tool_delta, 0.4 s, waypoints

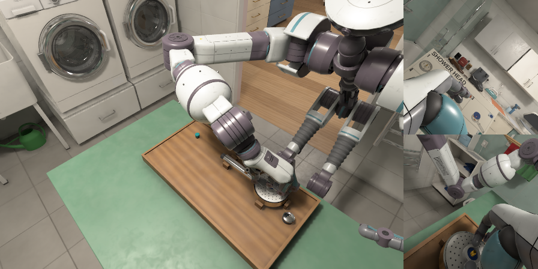R 179 635 386, 4 100 -2, 88 -5 -48, 15, tips 24 33 133, 26 82 135, 9 55 79. L 252 425 102, -94 19 27, 28 7 96, 119, tips 21 13 152, 30 -130 154, 6 -130 154. Camera 701, -3 71 70, 100 5 0

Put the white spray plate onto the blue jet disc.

R498504490500500500504t500497500i500504500m500500500 L500500500t500500500
